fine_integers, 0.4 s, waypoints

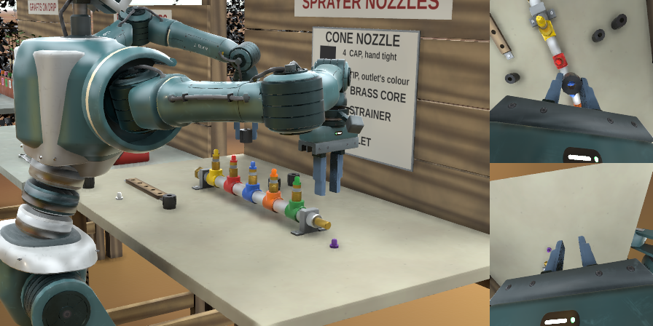R 382 -320 169, 0 0 -100, -99 -11 0, 28. L 523 193 180, 15 21 -97, 82 -57 0, 32. Base. Camera -441 -1351 499, 52 83 -21, 85 -53 0
38245,-32047,16881,-23347,20961,25,2784,52277,19344,18044,-26584,-13939,-3549,3171,0,0,0

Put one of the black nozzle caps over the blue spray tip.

38258,-32051,16903,-23323,20995,25,2784,50252,12618,17093,-25060,-16243,-3290,0,-13,-6,0
